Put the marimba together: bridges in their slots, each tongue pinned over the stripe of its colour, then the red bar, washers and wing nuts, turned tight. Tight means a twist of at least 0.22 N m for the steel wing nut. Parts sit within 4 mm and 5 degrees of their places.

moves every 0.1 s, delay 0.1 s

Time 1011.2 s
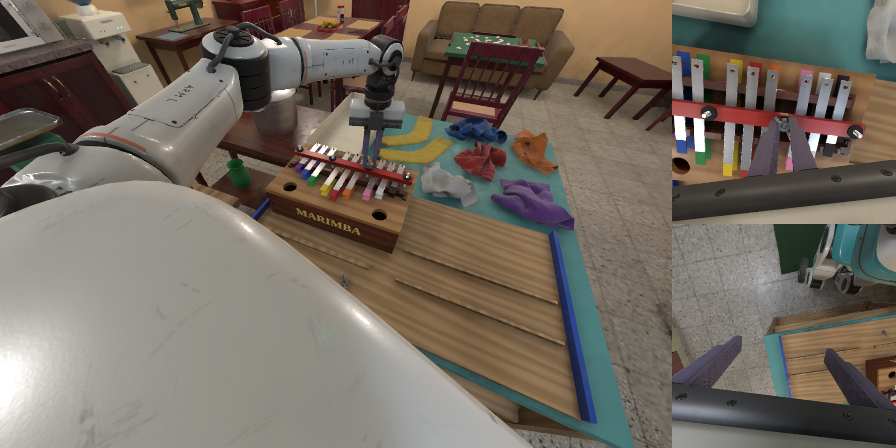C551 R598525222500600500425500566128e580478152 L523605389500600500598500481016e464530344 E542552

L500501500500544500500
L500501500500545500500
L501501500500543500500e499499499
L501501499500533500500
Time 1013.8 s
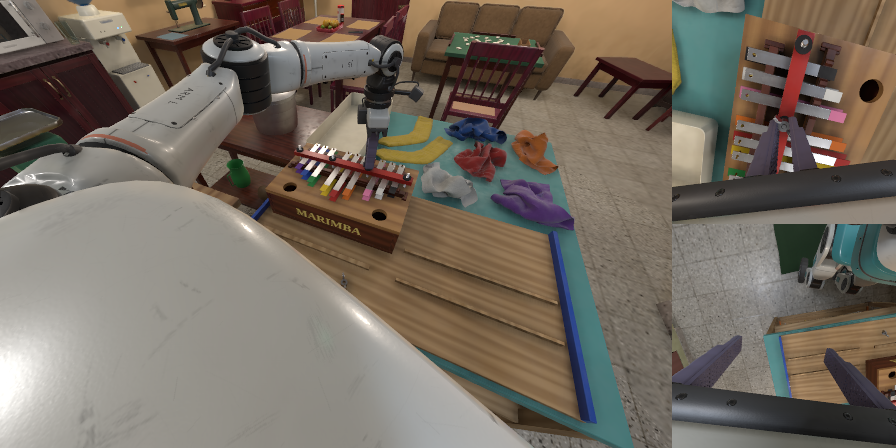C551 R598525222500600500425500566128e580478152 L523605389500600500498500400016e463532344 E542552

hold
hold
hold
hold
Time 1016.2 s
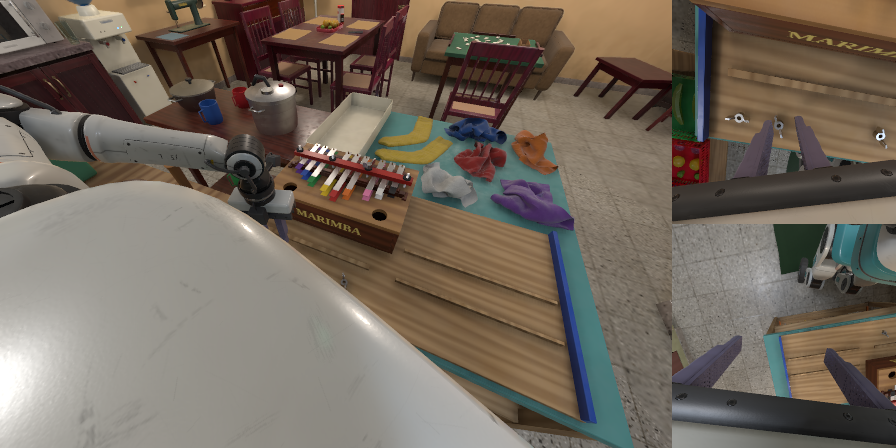C551 R598525222500600500425500566128e580478152 L458628332500600500600500495034e390537315 E542552

L491509492500494501500e495501493
hold
hold
hold
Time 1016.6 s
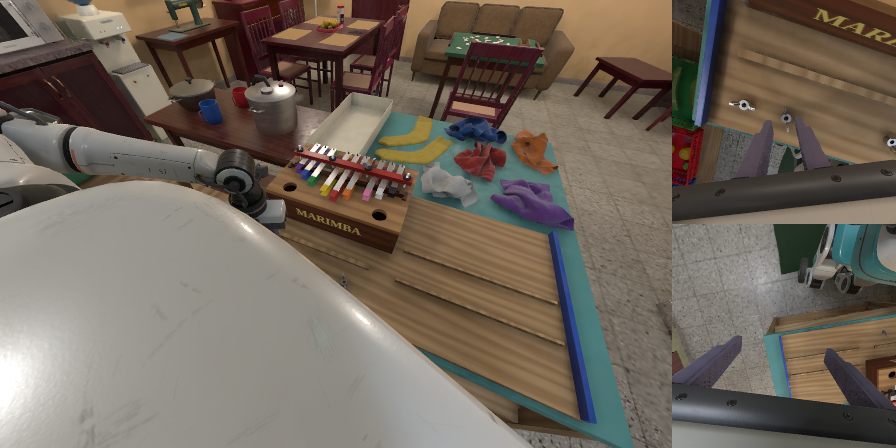C551 R598525222500600500425500566128e580478152 L455631329500600500600500503034e387537311 E542552

hold
L502512500499499500500
L503524499499498500500
L502526499
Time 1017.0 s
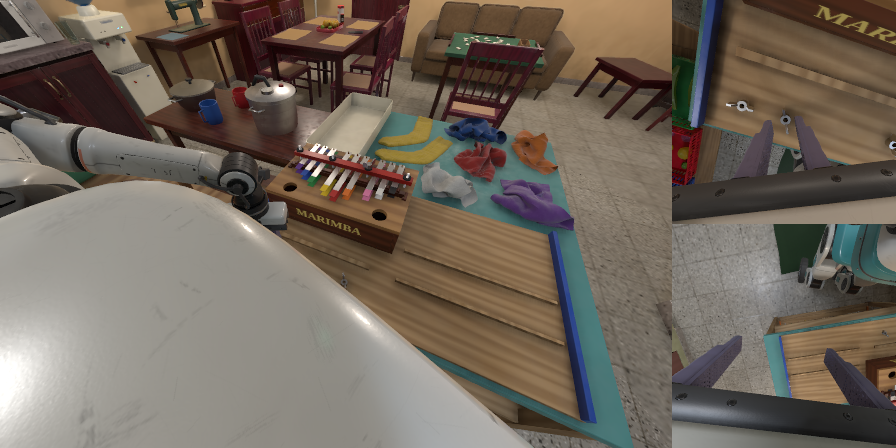C551 R598525222500600500425500566128e580478152 L456635330500600500600500504034e388537312 E542552

L501523499
L500514499
hold
hold
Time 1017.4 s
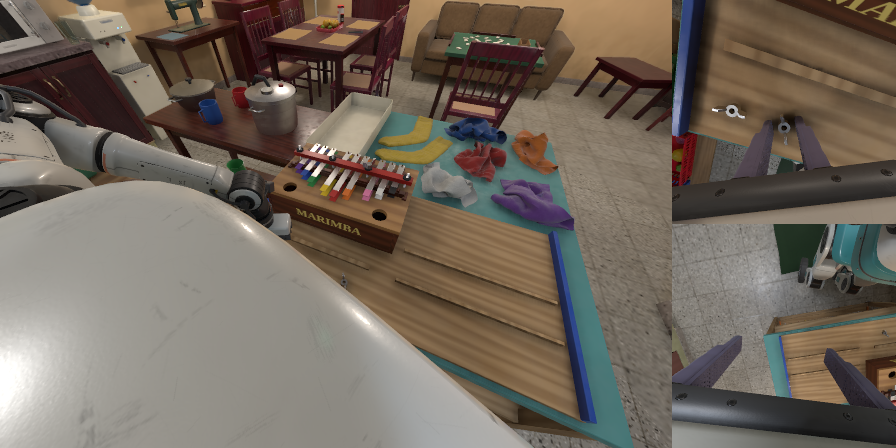C551 R598525222500600500425500566128e580478152 L456643329499600499600501505034e392537318 E542552

L500500500500500499466
hold
L500500500
hold
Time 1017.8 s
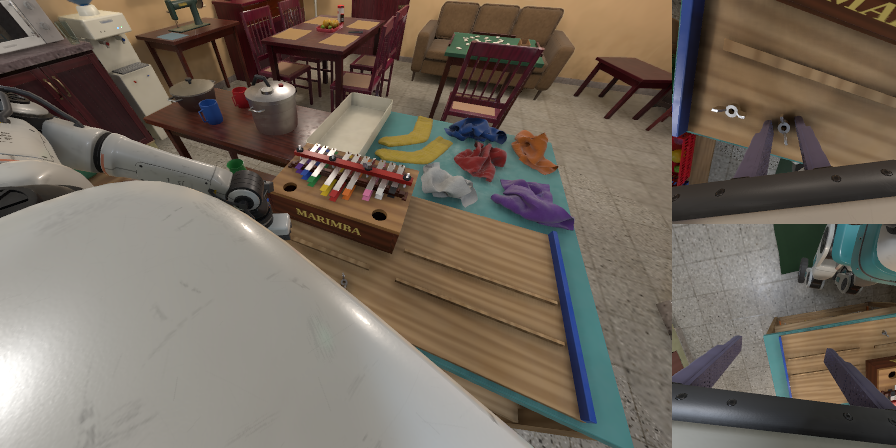C551 R598525222500600500425500566128e580478152 L456643329500600499600500505026e392537317 E542552

hold
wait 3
L500490501500499500500
L501479505
L506471516500496500500
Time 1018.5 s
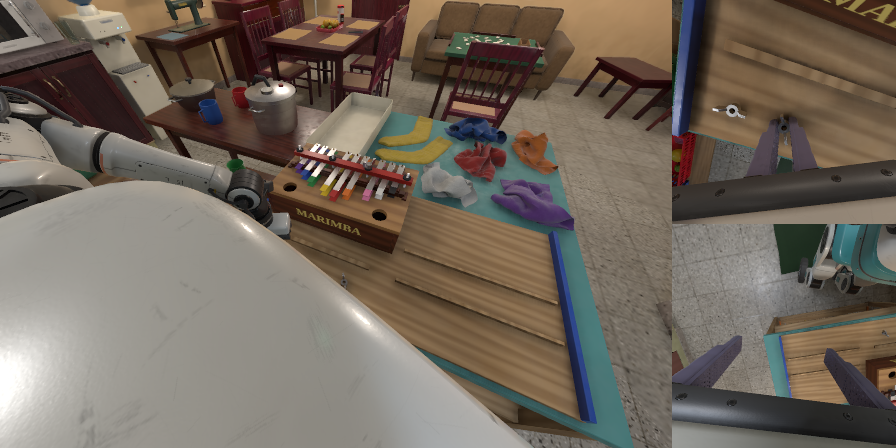C551 R598525222500600500425500566128e580478152 L456641329500600500600500506017e391537316 E542552

L510468528500493501500
L512466534500492501500
L513466535500491500500
L513466535500491500500
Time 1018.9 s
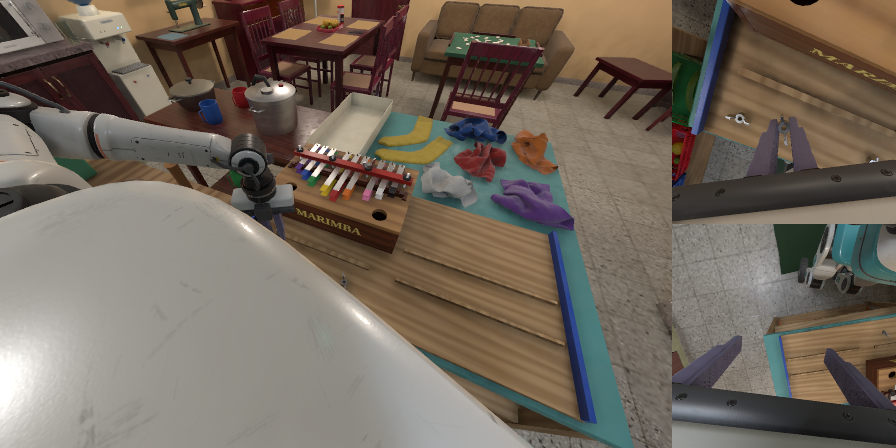C551 R598525222500600500425500566128e580478152 L460627340500600499599500514017e392537317 E542552

L513467536500491500500
L515469537501491500500
L517471538501491500500
L520476539500490501500
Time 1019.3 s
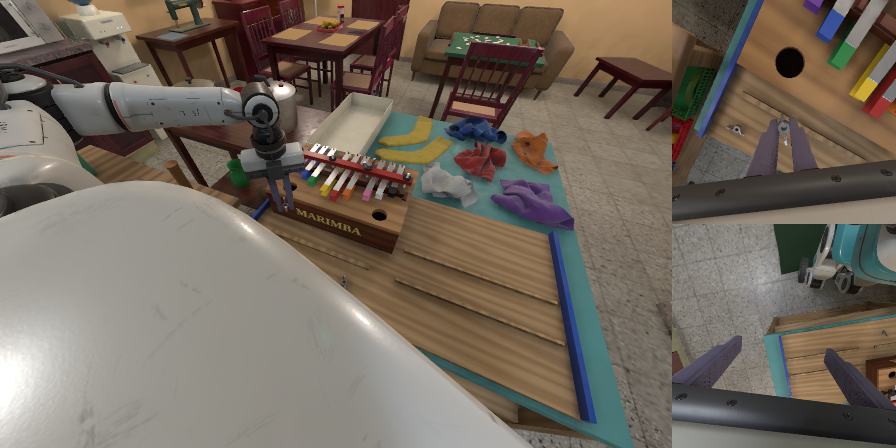C551 R598525222500600500425500566128e580478152 L466612356500600499596500528017e398535324 E542552

L524481540500490500500e533489523
L527486540501491500500e535488522
L528489540501491500500e540490522
L529492540501491500500
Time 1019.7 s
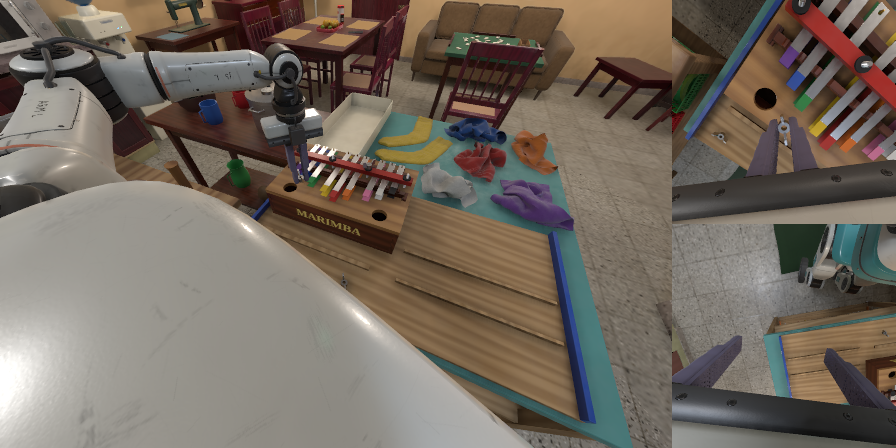C551 R598525222500600500425500566128e580478152 L476604373500600499591500542017e412531334 E542552

L531493541501491500500
L530496540501491500500
L529498538502492500500
L522502530502494500500
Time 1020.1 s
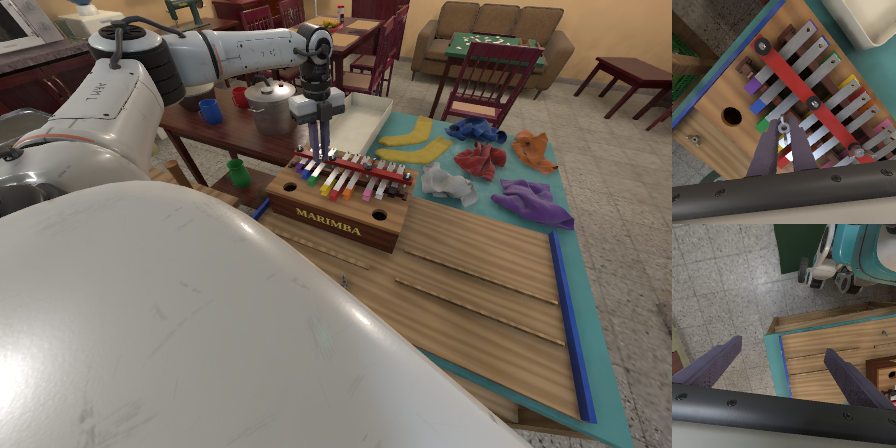C551 R598525222500600500425500566128e580478152 L489600391500600498584501554017e433529342 E542552

L514506520501496500500
L506506510501498500500
L502502504
hold
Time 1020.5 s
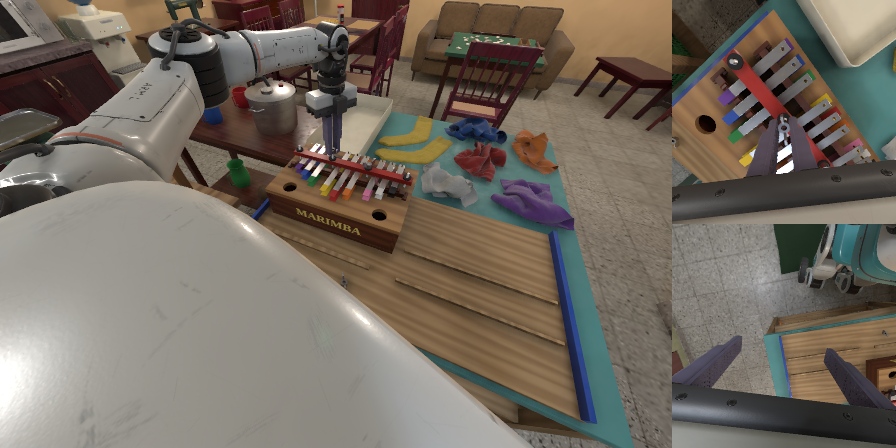C551 R598525222500600500425500566128e580478152 L496601400500600499580501560017e447530344 E542552

hold
hold
hold
L499500500
hold
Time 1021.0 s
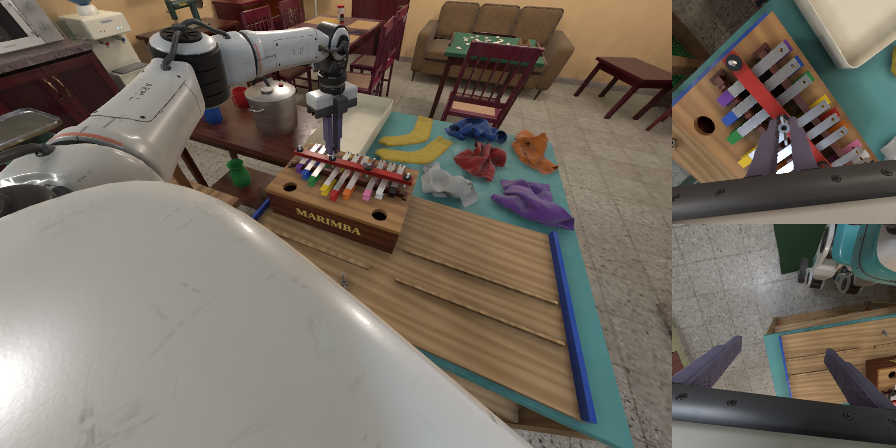C551 R598525222500600500425500566128e580478152 L496601401500600500580500560017e447530345 E542552

L499500500
hold
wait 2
L500502499
L501504499
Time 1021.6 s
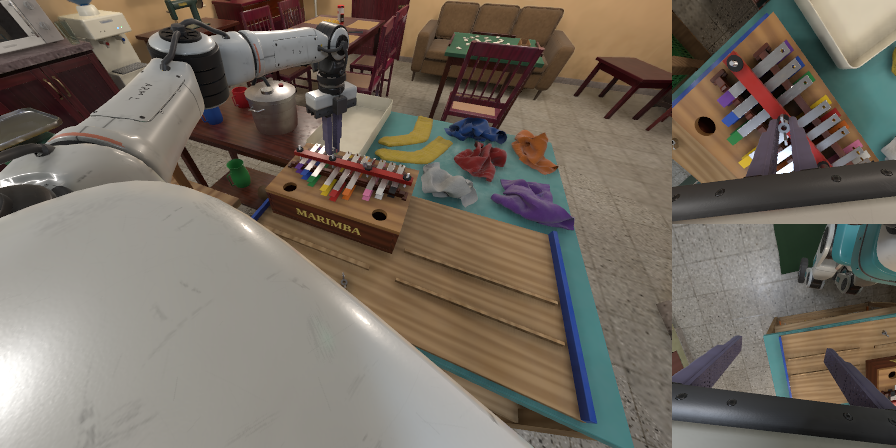C551 R598525222500600500425500566128e580478152 L496601401500600500580500560017e447530344 E542552

L500505500
L500506500
L500507500
L500506500
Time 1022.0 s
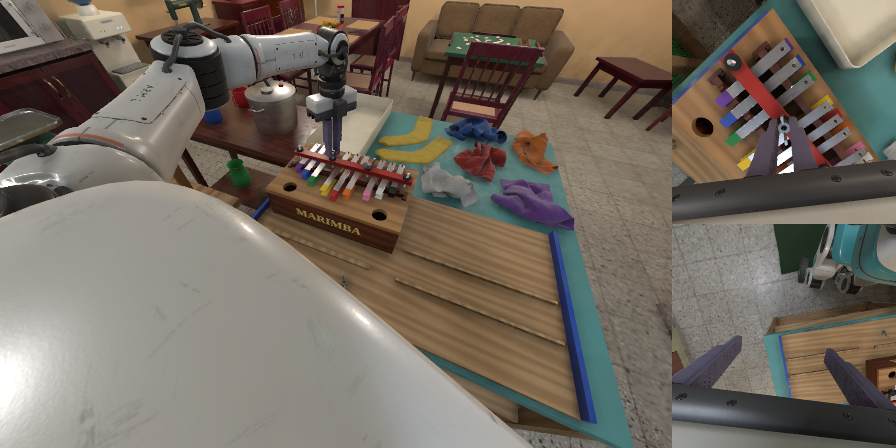C551 R598525222500600500425500566128e580478152 L496604400500600500580500560017e447531345 E542552

hold
hold
hold
L500502500500522500500
L500502500500545500500
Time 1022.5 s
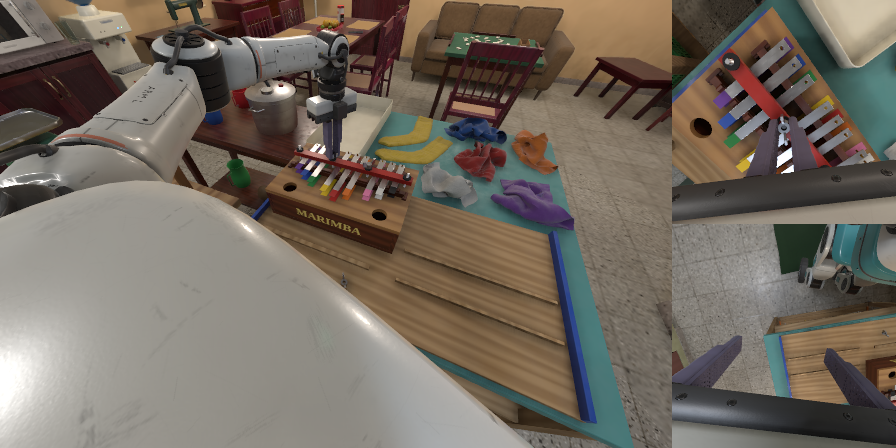C551 R598525222500600500425500566128e580478152 L496605400500600500580500560017e447531345 E542552

L500502500500552500500
L500502500500549500539
L499502500500531500500
L499502500500511500500
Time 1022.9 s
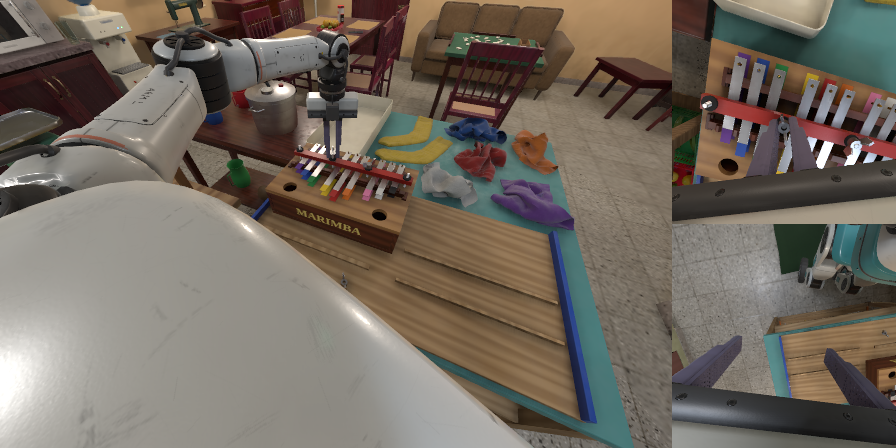C551 R598525222500600500425500566128e580478152 L496605401500600500600500494017e447532345 E542552

hold
hold
hold
hold
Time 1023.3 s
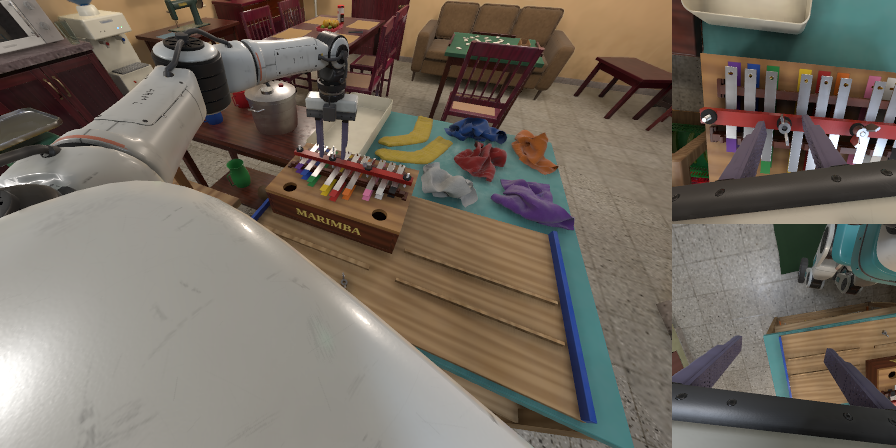C551 R598525222500600500425500566128e580478152 L496605400500600500599500484056e446532345 E542552

hold
L501493510
L500487518
L495490513
L490497502
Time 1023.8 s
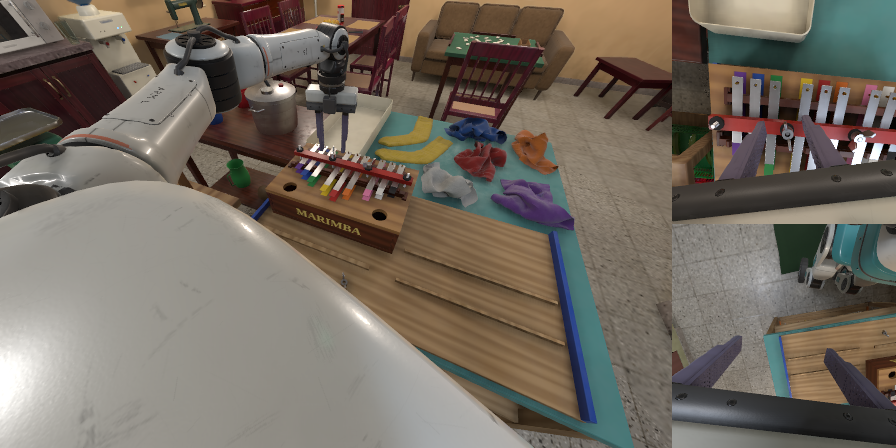C551 R598525222500600500425500566128e580478152 L496602405500600500599500484056e451532345 E542552

L490500484e473493499
L491500469500498500500e458493495
L483500473
L473500489500498500500
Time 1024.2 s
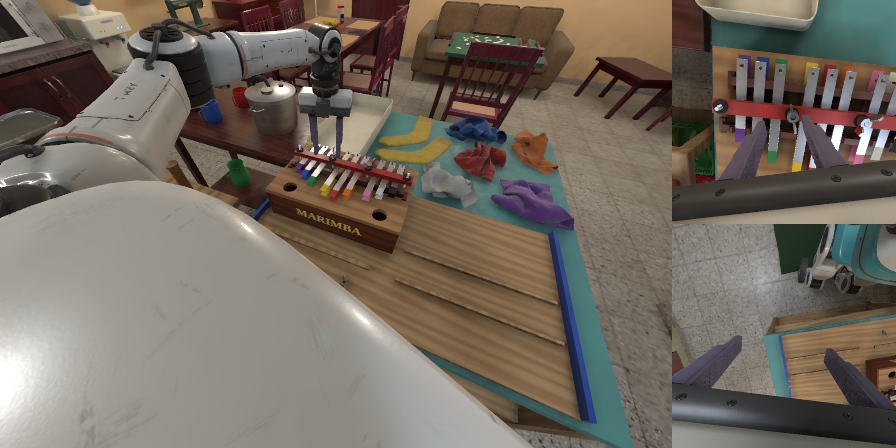C551 R598525222500600500425500566128e580478152 L491602397500600500599500486056e441530344 E542552

L476501509499497500500
L483501523499497500500
L498501528500497500500
L510501528500497501500
